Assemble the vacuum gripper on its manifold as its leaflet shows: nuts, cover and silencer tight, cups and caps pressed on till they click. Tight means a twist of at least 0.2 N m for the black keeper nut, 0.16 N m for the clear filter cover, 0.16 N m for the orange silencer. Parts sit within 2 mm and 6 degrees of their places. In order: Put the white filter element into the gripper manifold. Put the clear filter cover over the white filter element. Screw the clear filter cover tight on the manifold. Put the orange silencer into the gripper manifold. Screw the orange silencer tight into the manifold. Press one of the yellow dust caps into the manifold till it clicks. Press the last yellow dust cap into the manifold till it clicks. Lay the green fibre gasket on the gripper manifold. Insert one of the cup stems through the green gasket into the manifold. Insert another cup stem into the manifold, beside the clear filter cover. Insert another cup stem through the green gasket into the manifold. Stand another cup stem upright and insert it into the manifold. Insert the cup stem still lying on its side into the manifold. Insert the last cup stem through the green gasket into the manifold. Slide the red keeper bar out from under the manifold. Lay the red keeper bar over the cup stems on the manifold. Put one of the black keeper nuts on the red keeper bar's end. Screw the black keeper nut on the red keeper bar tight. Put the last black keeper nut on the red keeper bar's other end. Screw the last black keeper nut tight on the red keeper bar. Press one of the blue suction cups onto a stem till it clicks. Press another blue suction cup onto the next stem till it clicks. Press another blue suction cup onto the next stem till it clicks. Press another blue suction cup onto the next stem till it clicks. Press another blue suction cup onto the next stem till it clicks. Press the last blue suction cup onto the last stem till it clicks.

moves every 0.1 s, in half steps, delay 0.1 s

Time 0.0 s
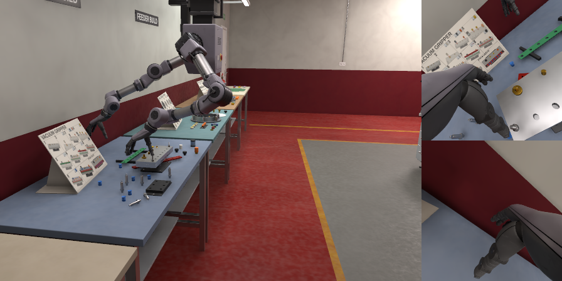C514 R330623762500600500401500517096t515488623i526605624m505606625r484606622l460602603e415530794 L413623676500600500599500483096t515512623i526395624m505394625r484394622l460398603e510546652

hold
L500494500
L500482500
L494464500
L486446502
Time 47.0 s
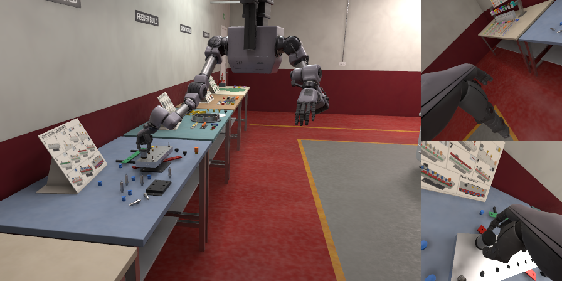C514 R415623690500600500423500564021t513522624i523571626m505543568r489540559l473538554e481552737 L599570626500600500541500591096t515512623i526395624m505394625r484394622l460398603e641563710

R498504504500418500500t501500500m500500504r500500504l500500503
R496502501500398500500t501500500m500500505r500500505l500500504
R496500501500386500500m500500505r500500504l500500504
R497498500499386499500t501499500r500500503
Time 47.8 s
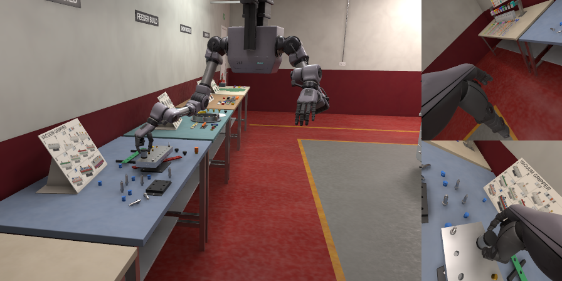C514 R414623690500600501415501447022t515521624i523572625m505543574r489540566l473538559e482570769 L599570626500600500541500591096t515512623i526395624m505394625r484394622l460398603e641563710

R497498497499384499500
R499496496497386497500t500501500i500499500
R499496496497404497500t500505500i500496500
R500496494497432497500
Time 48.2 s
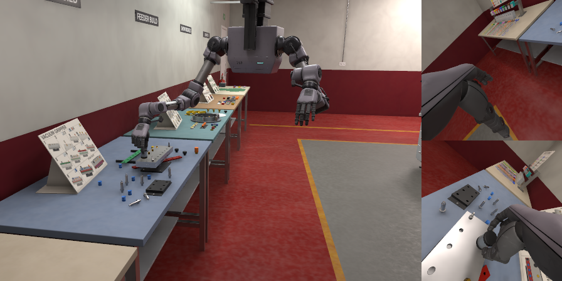C514 R413623689499600501480501402022t515521624i523572625m505543574r489540566l473538560e468564772 L599570626500600500541500591096t515512623i526395624m505394625r484394622l460398603e641563710

R501498499499486496500t500504500i500496500
R500500500500536497500t500502500i500499500
R500502503500580497500t500509498i499493498m500500498r500500498l500500498
R501502501500602500500t502517496i499485496m500500497r500500497
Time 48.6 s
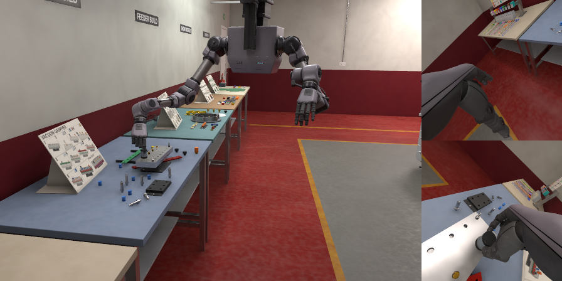C514 R413623689500600500506500400018t515523625i522568625m505543574r489540566l473538560e464562771 L598570626500600500541500591096t515512623i526395624m505394625r484394622l460398603e641563710

R503500503500614500500t503520494i499481493m500500497l500500497
R503500503499616501500m500500497r500500497
R501500501499618501500t504520495i498480493m500500497r500500497l500500498
R503498500501616501500m500500497l500500498
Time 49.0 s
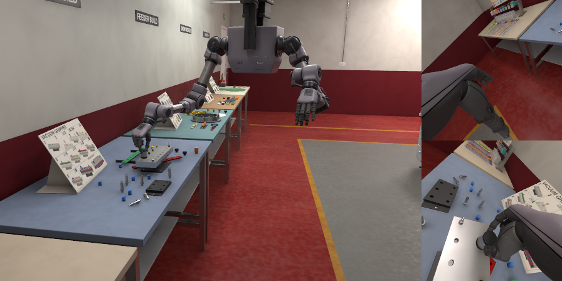C514 R413623690501600500435501424014t513526624i522567625m505543571r489540563l473538557e478569772 L599570626500600500541500591096t515512623i526395624m505394625r484394622l460398603e641563710

R503498500501618501500t505519495m500500497r500500497l500500498
R503500500501616501500m500500497l500500498
R504500499501618501500t505517495i498482494m500500497r500501497l500501498
R504498499503616500500t504512497i499487496
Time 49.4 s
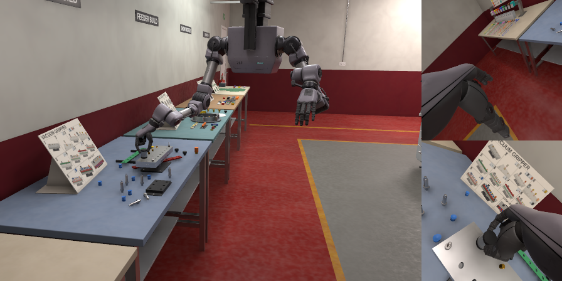C514 R414623690501600499400501494014t513527624i522567625m505543567r489540559l473538554e486567758 L599570626500600500541500591096t515512623i526395624m505394625r484394622l460398603e641563710

R506498500503596500500t501504499i500496499m500500501r500500501l500500501
R504498499503572500500t499500500i500501500m500500502
R503498500503542500500t499500500
R501498501503516500500t500499500
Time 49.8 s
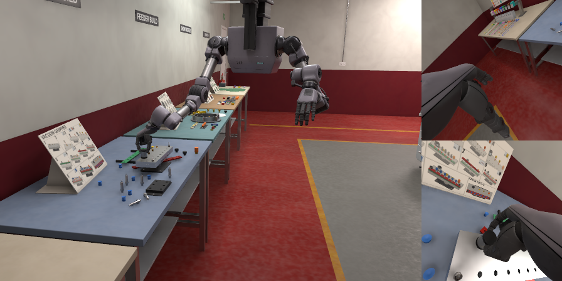C514 R414623690500600499416501554015t514526624i522568625m505543566r488541558l473538554e482554740 L598570626500600500541500591096t515512623i526395624m505394625r484394622l460398603e641564710

Rt501499500i500500499
Rt501497500i500502500
R501500499500496500500
R500500500500476500500i500502500
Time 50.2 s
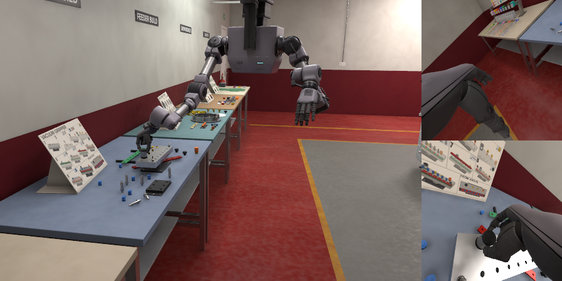C514 R414623690500600500423500564018t513524624i523570625m505543567r489540559l473538555e481552737 L599570626500600500541500591096t515512623i526395624m505394625r484394622l460398603e641563710

R499500501500450500500
R497502503500418500500i500499500
R497502500500396500500t501499500i500500501m500500503r500500503l500499502
R496500501500386500500m500500505r500500505l500499504
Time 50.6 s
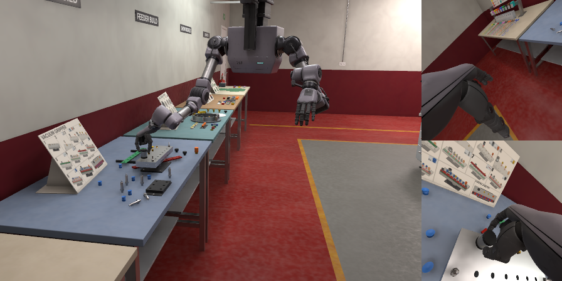C514 R414623690500600500407500536021t513522624i523572625m505543567r489540559l473538555e485561747 L599570626500600500541500591096t515512623i526395624m505394625r484394622l460398603e641563710

R497500500497384500500t501499500m500500505r500500505
R496498498497384500500m500500504r500500504l500500503
R497500497497384500500
R496498496497382500500
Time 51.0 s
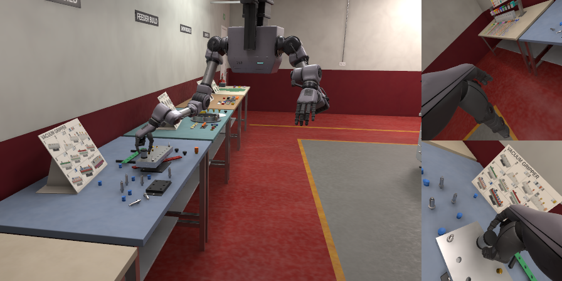C514 R414623690500600501409501458021t514521624i523572626m505543573r489540565l473537559e484570766 L599570626500600500541500591096t515512623i526395624m505394625r484394622l460398603e641563710

R497498497499384499500
R497498497499384499500
R499498496497386497500t501501500i500497499
R499496496497406497500t500505500i499494499
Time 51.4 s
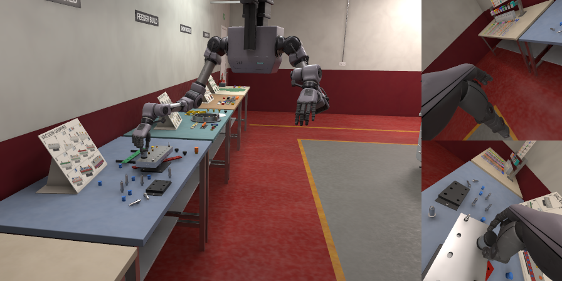C514 R414624689499600501471501404022t514521624i523572626m505543574r489540566l473537559e472567773 L599570626500600500541500591096t515512623i526395624m505394625r484394622l460398603e641563710

R500496497497432497500i499495500
R501498499500482497500t500501500
R500498500500536497500t501505499i500497499
R500500503500578497500t501513497i499489496m500500497r500500497l500500498
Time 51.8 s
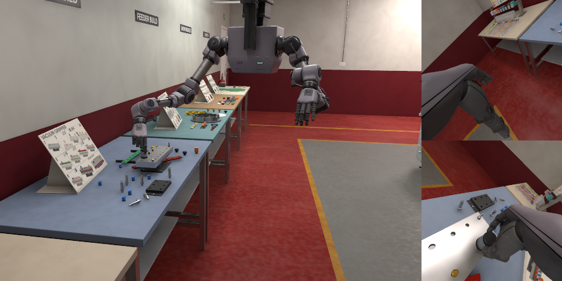C514 R413623689499600500516500401018t515523625i522568626m505543574r489540566l473537559e463560769 L598570626500600500541500591096t515512623i526395624m505394625r484394622l460398603e641563710

R500502503500604500500t502521494i499482493
R501500501500616500500m500500497r500500497l500500497
R501500501499618501500t503520495i498480494m500500497r500500497
R500500503500614503500t505519495m500500497l500500498
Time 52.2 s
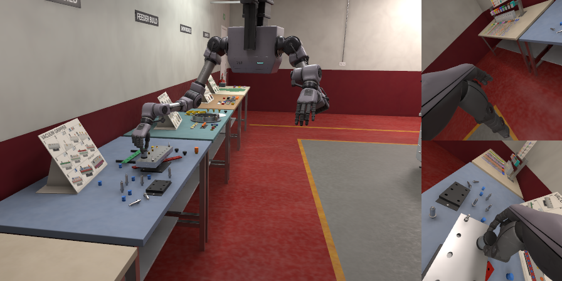C514 R414623689501600501452501412014t513526623i522567625m505543571r489540563l473537557e475568773 L599570626500600500541500591096t515512623i526395624m505394625r484394622l460398603e641563710

R501498501501618501500m500500497r500500497l500500498
R501500501501616501500t505517495i499481493m500500497r500501497l500500498
R504500502501618501500t504514496i499484494m500500497l500500498
R504500502503618500500t504512497i499486496m500500497r500501497l500501498
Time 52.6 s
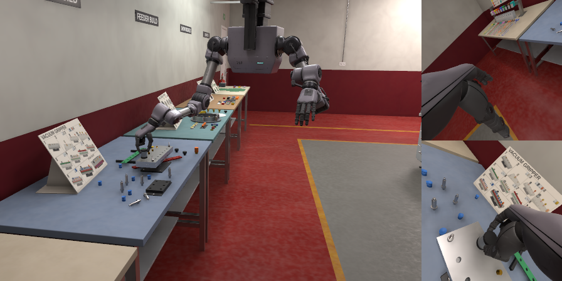C514 R414623690501600499403501474014t514527624i522567625m505543567r489541559l473537555e485569763 L599570626500600500541500591096t515512623i526395624m505394625r484394622l460398603e641563710

R504500502503614500500t502509498i499490497r500500499
R504498502503598500500t500503499i499496499m500500501l500500501
R504498502503574500500t499500500i500499500m500500502r500500502
R504498502503542500500t500499500i500500501
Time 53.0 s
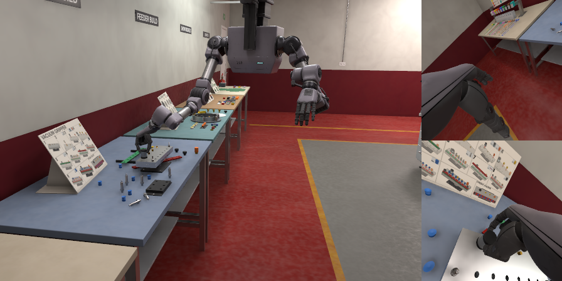C514 R414623690500600499413501549015t514526624i522568625m505543565r488541557l473538553e483558743 L598570626500600500541500591096t515512623i526395624m505394625r484394622l460398603e641564710

R503498503503516500500i500501500r500500501
R503500503t500499500
Rt500497500i500502499
hold
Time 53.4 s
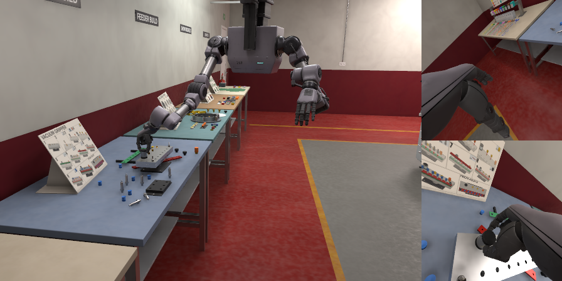C514 R415623690500600500423500564017t514525624i523570626m505543566r488541559l473538554e481552737 L599570626500600500541500591096t515512623i526395624m505394625r484394622l460398603e641563710

R500500500500490500500
R499500499500468500500m500500501r500499501
R499502501500440500500m500500504r500499504l500500503
R499502501500412500500t501499500m500500506r500499505l500500504
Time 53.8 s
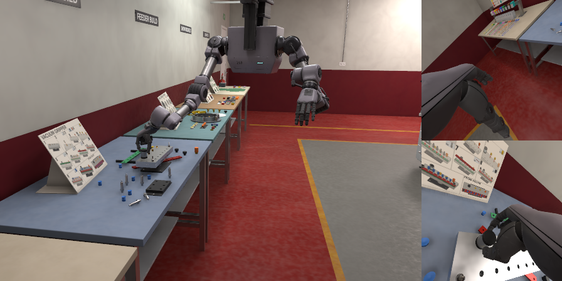C514 R415623690500600500420500560021t514522624i523572625m505543567r488541559l473538554e482555740 L598570626500600500541500591096t515512623i526395624m505394625r484394622l460398603e641563710

R496502501500392500500r500500505
R496500501500386500500
R496498498499384499500
R496498498497386500500m500500501r500500501l500500501
